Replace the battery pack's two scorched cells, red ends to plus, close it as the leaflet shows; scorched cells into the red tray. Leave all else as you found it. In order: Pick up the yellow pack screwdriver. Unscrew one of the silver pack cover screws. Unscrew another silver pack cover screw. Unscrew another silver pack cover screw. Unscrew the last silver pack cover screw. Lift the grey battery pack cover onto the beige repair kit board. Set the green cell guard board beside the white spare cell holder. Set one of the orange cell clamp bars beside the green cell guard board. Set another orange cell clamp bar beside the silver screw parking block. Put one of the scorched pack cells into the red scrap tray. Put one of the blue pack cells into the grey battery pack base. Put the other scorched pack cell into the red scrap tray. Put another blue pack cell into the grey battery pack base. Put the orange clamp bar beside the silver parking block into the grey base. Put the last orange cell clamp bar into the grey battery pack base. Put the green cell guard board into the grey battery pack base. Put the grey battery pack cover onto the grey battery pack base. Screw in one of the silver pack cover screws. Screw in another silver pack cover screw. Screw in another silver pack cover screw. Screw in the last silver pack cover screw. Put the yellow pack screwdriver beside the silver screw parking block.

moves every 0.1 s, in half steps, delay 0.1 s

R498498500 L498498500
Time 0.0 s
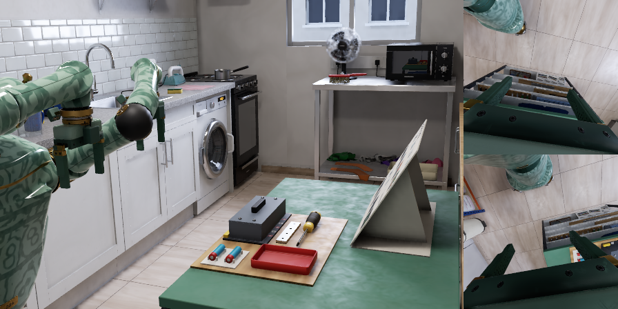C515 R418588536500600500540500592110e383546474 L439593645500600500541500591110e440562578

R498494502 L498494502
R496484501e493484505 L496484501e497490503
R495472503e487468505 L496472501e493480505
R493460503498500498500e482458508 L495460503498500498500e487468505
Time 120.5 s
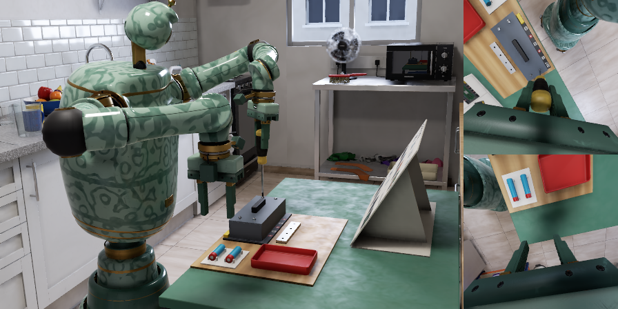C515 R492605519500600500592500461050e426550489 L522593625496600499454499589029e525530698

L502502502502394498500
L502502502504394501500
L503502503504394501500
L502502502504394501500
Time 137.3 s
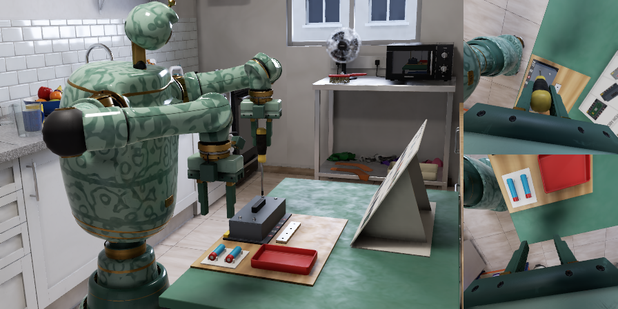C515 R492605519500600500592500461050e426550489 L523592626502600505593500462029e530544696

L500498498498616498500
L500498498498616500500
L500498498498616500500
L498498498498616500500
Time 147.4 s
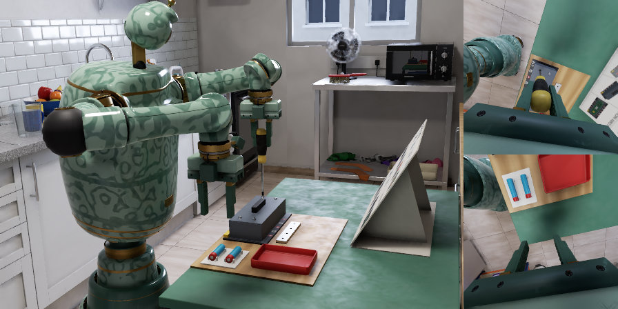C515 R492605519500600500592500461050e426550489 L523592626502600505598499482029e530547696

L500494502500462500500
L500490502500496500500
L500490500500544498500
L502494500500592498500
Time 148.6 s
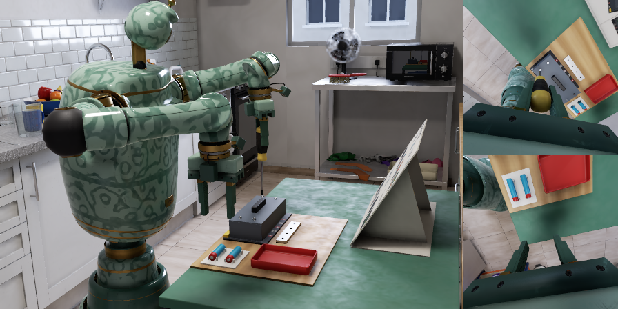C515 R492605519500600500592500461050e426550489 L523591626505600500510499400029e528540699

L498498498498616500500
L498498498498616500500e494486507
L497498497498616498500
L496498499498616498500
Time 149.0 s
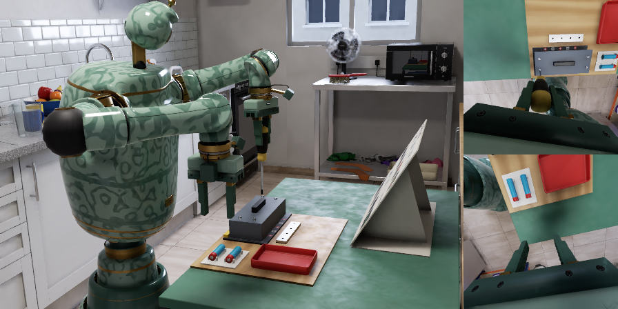C515 R492605519500600500592500461050e426550489 L523591625503600496429499430029e527537700

L496498499498616498500
L496498499498616498500
L496498501498618498500
L496498501498616498500
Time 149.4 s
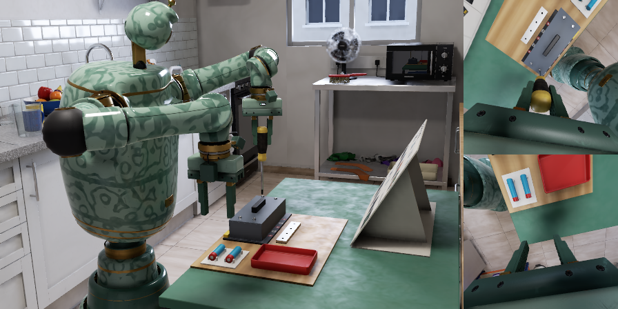C515 R492605519500600500592500461050e426550489 L523591625499600495401499511029e527534701

L496498501498616498500
L498500502498616498500
L497498503498618498500
L497498503498612498500e494478490
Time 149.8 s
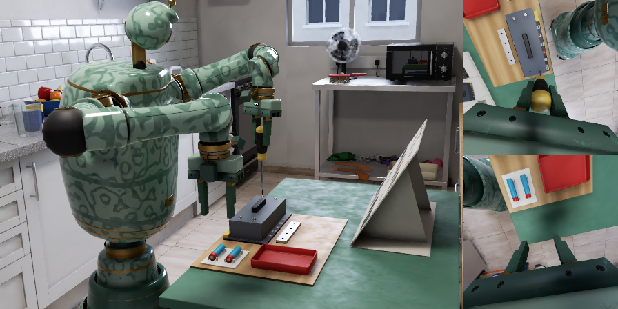C515 R492605519500600500592500461050e426550489 L522591625496600498446500584029e526532700

L497498503500572498500
L500498502500526498500
hold
hold
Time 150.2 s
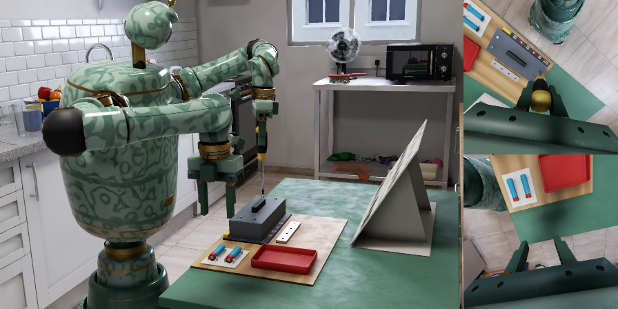C515 R492605519500600500592500461050e426550489 L522591626496600500498499600029e525529698

L498498500500500500500
L498502500
L498508500
L498510500500486500500
L498504500500442502500
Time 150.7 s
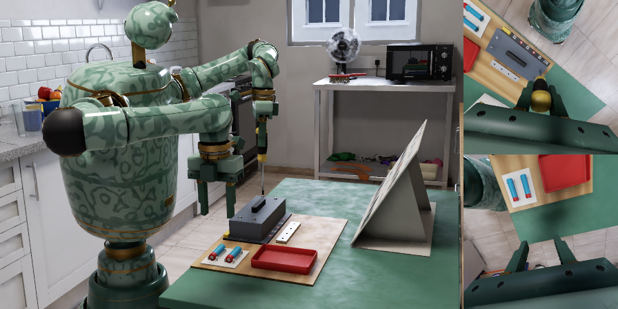C515 R492605519500600500592500461050e426550489 L522592626496600501498499600029e525530698

L500500498500402502500
L502500500502386502500
L504500501502384502500
L502500500502384502500
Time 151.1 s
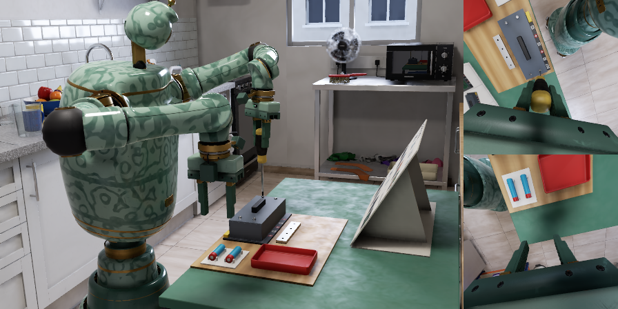C515 R492605519500600500592500461050e426550489 L522593625496600497439500580029e526532700

L502500502502382502500
L502500502502382502500
L500500502503384505500
L500500502503384505500
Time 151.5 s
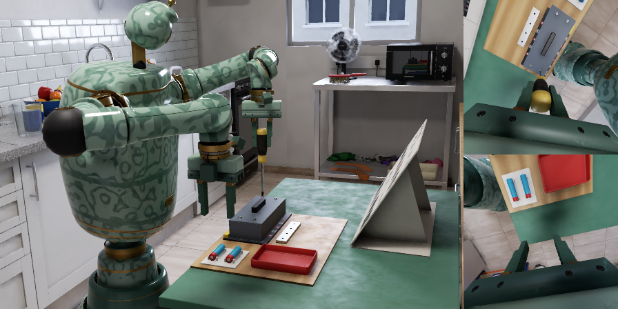C515 R492605519500600500592500461050e426550489 L523593625500600494400500503029e526535702

L499500504503384505500
L499500504501384504500
L497502503501382504500
L498502502503382505500
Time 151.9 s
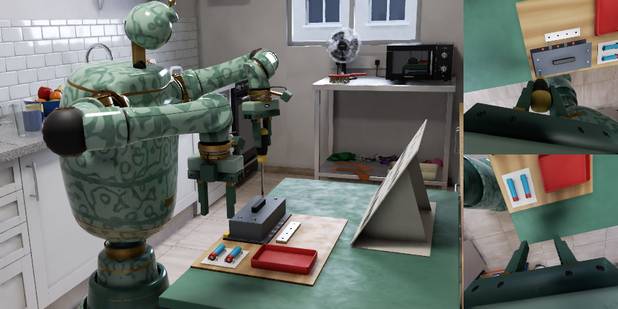C515 R492605519500600500592500461050e426550489 L523592625504600495435499424029e527537701

L498502502501384504500
L498502502501384504500
L497502503501384504500
L498502502499384504500
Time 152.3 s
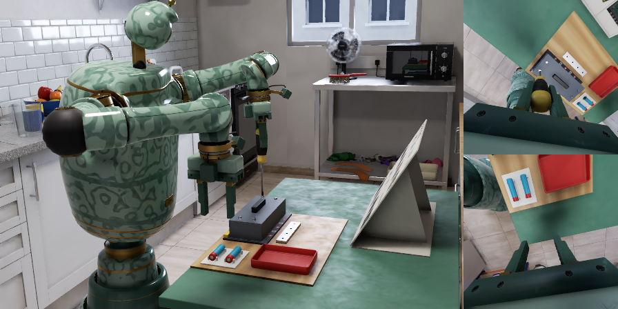C515 R492605519500600500592500461050e426550489 L523592626507600500518499402029e528539698

L498502502499382504500
L498502502499384504500
L498502502499384504500
L498502502500384502500
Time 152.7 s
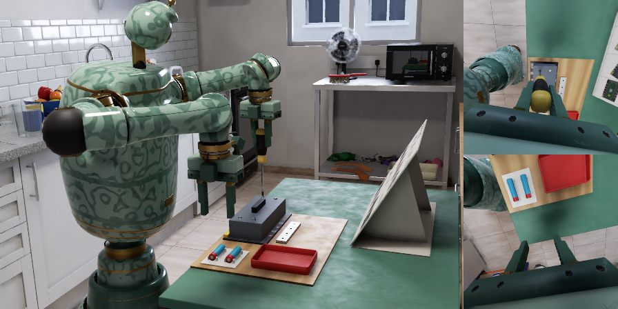C515 R492605519500600500592500461050e426550489 L523592626504600504588498452029e530543697

L498502502500398502500
L500502502500442502500
L500502502500482500500
L500502500
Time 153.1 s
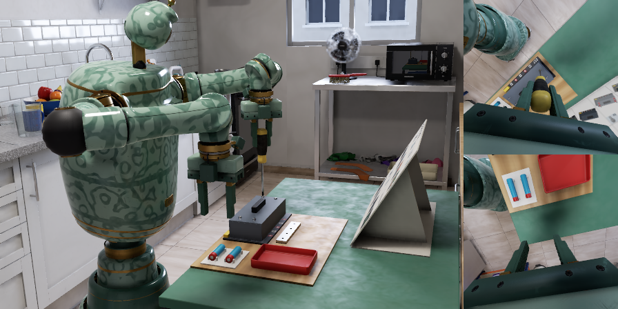C515 R492605519500600500592500461050e426550489 L522592626500600504598499520029e530548696

hold
L502498500
L500488502
L500480500500516500500
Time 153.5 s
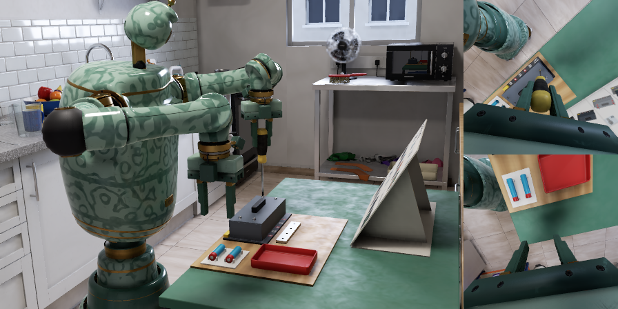C515 R492605519500600500592500461050e426550489 L522592626500600505598499521029e530548696

L504484499500558498500
L507492495500596498500
L507496495500610498500
L507496495498610500500
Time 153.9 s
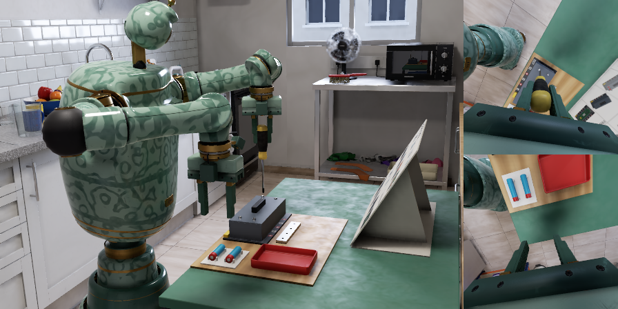C515 R492605519500600500592500461050e426550489 L523590626502600505598499481029e530543696

L507496495498612500500
L509496496498612498500
L509498496498612498500
L510498494498612498500
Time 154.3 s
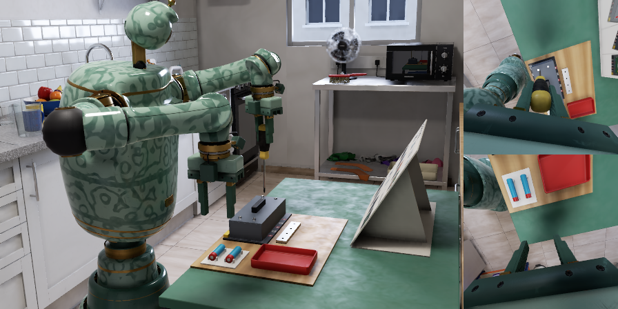C515 R492605519500600500592500461050e426550489 L525589625505600502550500413029e529539697

L508498493498612500500
L508498493498612500500
L508498493498612498500
L510498494498612498500
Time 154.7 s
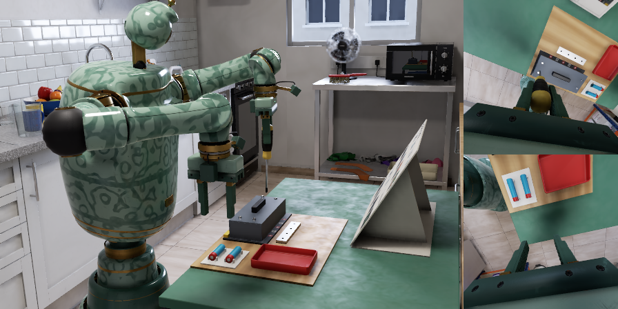C515 R492605519500600500592500461050e426550489 L527589624504600498467500406029e528536698

L510498494498612498500
L508498493498612500500
L508498493498612500500
L507500495498612498500
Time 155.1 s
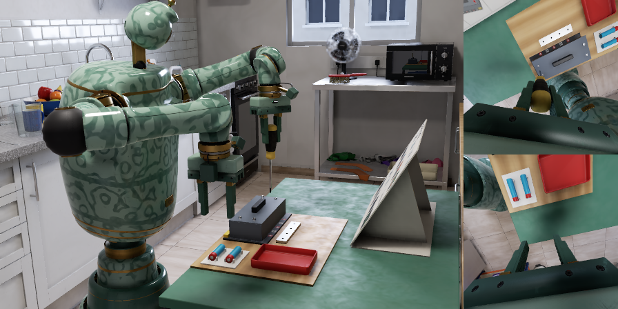C515 R492605519500600500592500461050e426550489 L529589622501600496407499463029e527534698

L505502497498612498500
L502502498498612500500
L502502500498612500500
L502504500498612498500
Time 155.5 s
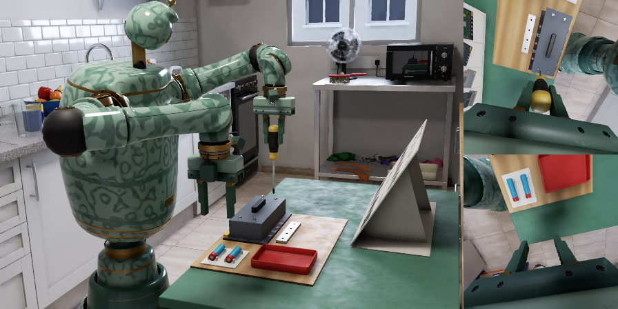C515 R492605519500600500592500461050e426550489 L531590621497600497411499546029e527533696

L500506502498612498500
L502504502498612498500
L502502502498612498500
L500502502500612498500
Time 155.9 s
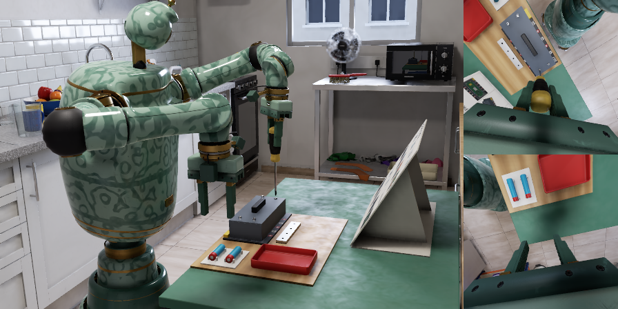C515 R492605519500600500592500461050e426550489 L531591622495600500477499597029e527531694

L500502502500612498500
L502502502498600500500
L502500502500556500500
hold
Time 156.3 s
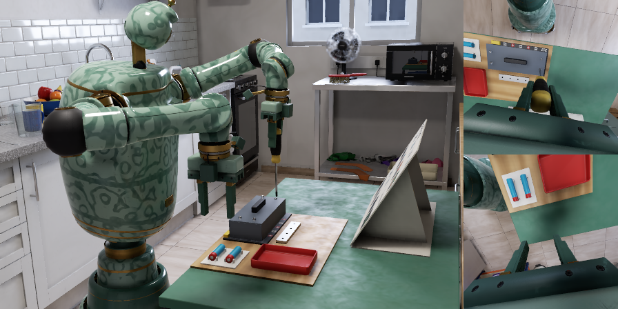C515 R492605519500600500592500461050e426550489 L532592622496600504555499583029e526529692

L498498500500502500500
hold
L500500502
hold
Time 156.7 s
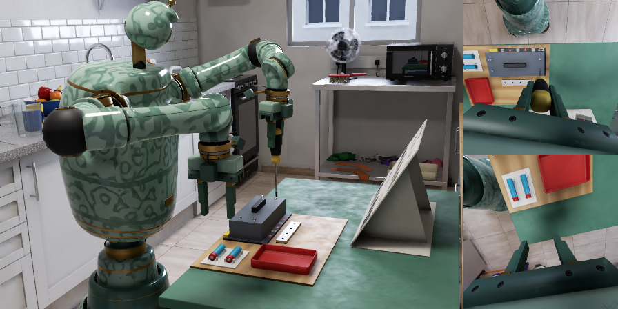C515 R492605519500600500592500461050e426550489 L532592622496600504561499579029e526529692

L497504503
L495508503500486500500
L496508501500446500500
L496506499502410500500
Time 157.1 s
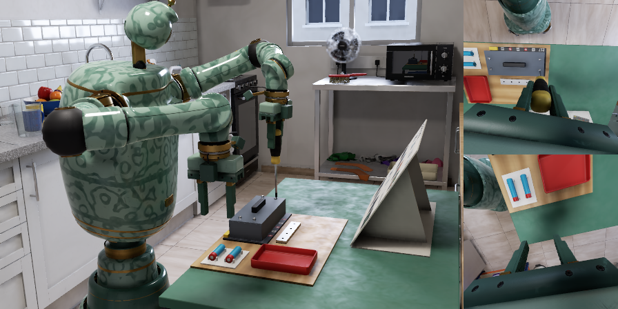C515 R492605519500600500592500461050e426550489 L531593622496600504553499585029e526529693

L500504498502394500500
L500502498502390500500
L500502500502390500500
L502502500503392503500
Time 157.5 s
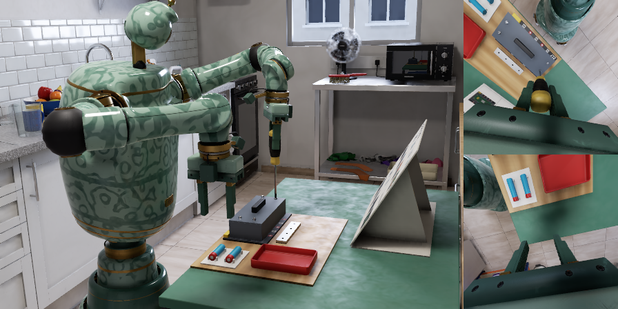C515 R492605519500600500592500461050e426550489 L531593621495600499477499597029e527532694

L502502500503392503500
L502502500504392501500
L502502502503392503500
L502502502503390503500
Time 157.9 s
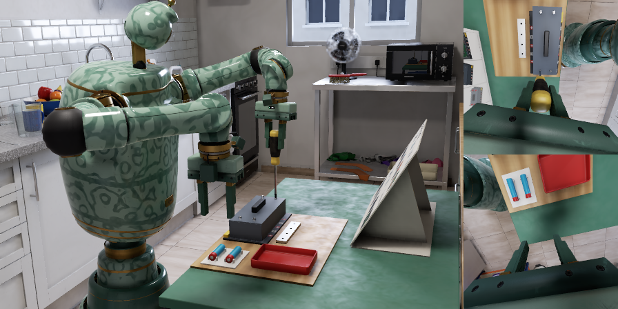C515 R492605519500600500592500461050e426550489 L531593621497600495413500550029e528535696

L502502502503390503500
L502502502505392503500
L501502504503392503500
L499502504503392503500
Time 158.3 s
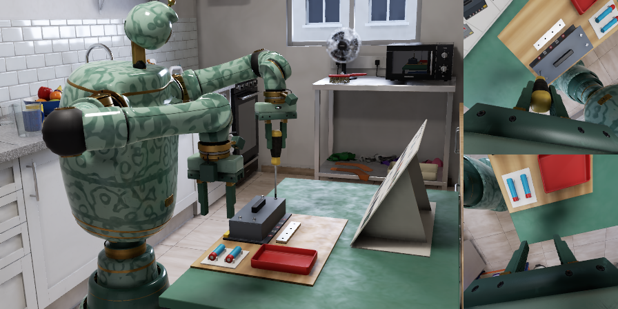C515 R492605519500600500592500461050e426550489 L532593621501600494405499470029e528537697

L499502504503392503500
L499502504503392505500
L499504504503392505500
L499504506503390503500
